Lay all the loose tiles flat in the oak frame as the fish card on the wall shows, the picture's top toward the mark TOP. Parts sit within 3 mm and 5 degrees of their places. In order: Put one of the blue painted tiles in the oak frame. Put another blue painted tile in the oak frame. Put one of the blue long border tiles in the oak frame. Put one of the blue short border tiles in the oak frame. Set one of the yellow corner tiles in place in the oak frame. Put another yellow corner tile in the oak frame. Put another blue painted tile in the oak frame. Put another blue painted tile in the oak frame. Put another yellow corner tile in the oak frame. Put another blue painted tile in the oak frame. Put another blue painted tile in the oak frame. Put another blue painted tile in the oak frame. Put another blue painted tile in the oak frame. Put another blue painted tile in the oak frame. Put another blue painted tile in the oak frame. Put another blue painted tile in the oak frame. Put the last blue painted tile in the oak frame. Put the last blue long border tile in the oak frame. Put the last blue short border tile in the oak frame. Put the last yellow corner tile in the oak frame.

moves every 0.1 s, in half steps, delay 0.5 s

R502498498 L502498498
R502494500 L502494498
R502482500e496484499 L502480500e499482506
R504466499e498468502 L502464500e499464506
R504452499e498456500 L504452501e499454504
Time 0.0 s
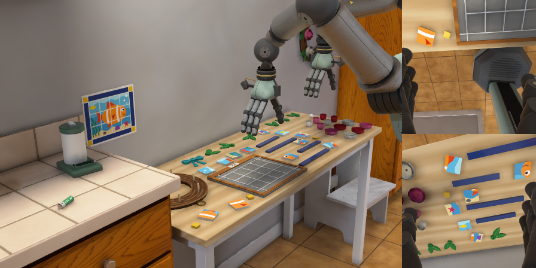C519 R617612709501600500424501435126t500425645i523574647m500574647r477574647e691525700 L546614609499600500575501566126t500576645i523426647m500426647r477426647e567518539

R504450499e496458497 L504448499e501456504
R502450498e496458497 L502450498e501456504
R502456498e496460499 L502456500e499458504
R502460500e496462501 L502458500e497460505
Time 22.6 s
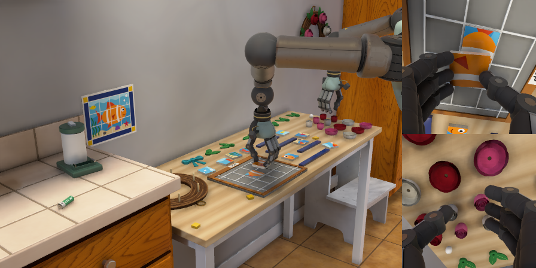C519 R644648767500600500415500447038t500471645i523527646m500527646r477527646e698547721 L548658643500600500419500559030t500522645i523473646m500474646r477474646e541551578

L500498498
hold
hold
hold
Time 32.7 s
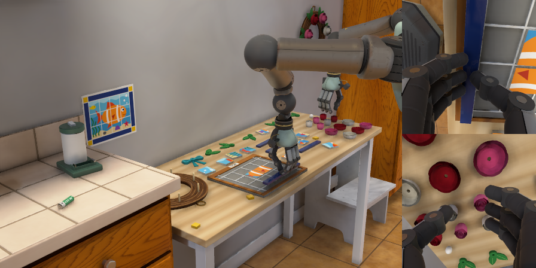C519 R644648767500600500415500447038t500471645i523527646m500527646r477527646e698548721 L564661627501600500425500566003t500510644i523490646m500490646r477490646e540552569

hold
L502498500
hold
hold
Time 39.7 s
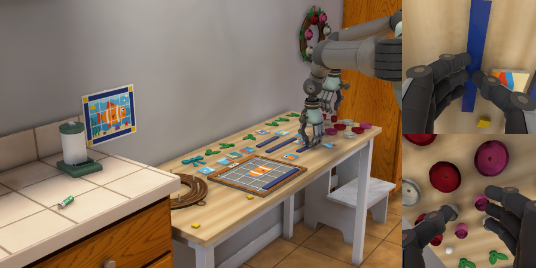C519 R645648767500600500415500447038t500471645i523527646m500527646r477527646e698548721 L607668712500600500426501567002t500513645i523493646m500492647r477490645e603566643

L499496496
L497488495
L497476493502498502500
L494462489502496500500
L488454479500492500500
L467458461500482500500
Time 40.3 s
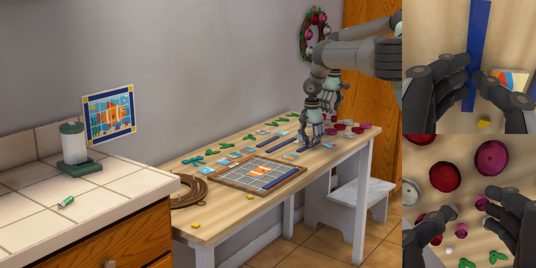C519 R645648767500600500415500447038t500471645i523527646m500527646r477527646e698548721 L607668712500600500426501567002t500512644i523492646m500492647r477495644e603566643

L451466439500472500500
L429480418500460498500
L420492406500454498500e388494428
L413498398498450498500e399496418
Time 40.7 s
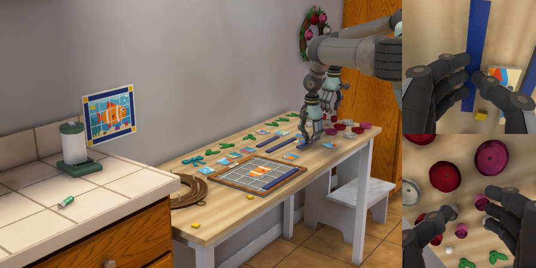C519 R645648767500600500415500447038t500471645i523527646m500527646r477527646e698548721 L606662711500600500425500566002t500512644i523492647m500492647r477495644e599563642

L413498398498448498500e409488416
L410500393498448500500e417486409
L415498398500450500500e431492408
L413496400500448500500
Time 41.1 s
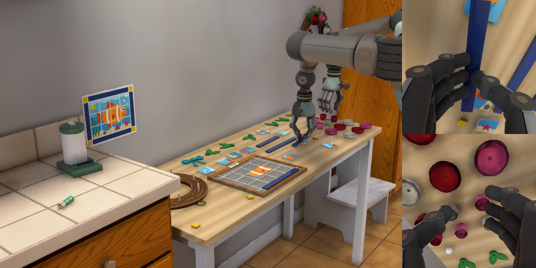C519 R645648767500600500415500447038t500471645i523527646m500527646r477527646e698548721 L593657697500600501411499546002t500512644i523492647m500492647r477495644e579557633

L411498398498448500500
L411498398498448498500
L411500400500450498500
L412500402500450500500e471498402
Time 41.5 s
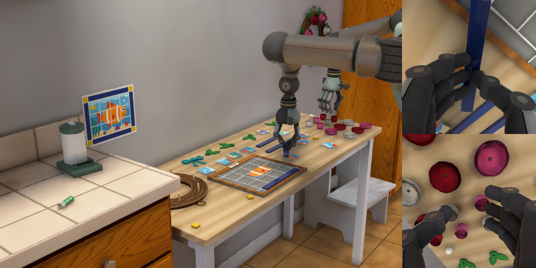C519 R645649767500600500415500447038t500471645i523527646m500527646r477527646e698548721 L577657678500600500401500514002t500512644i523492647m500492647r477495644e557555613

L411498400500448500500
L414500404500450500500
L420506406498452500500
L434512425498462500500
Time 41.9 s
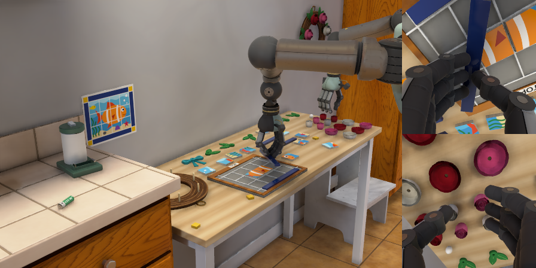C519 R644648767500600500415500447038t500471645i523527646m500527646r477527646e698548721 L555657653500600500405500470002t500512644i523492647m500492647r477495644e544555589

L450520445500472502500
L472520468500484502500
L489516485500492500500
L499508496
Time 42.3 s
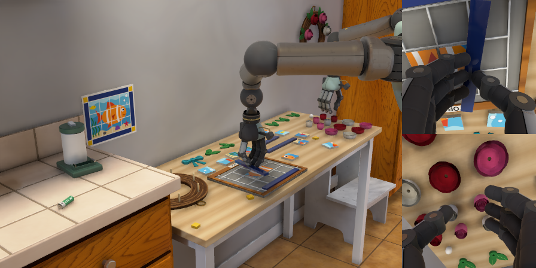C519 R644648767500600500415500447038t500471645i523527646m500527646r477527646e698548721 L538657634500600500420500440002t500512644i523492647m500492647r477495644e539555567

hold
hold
hold
hold
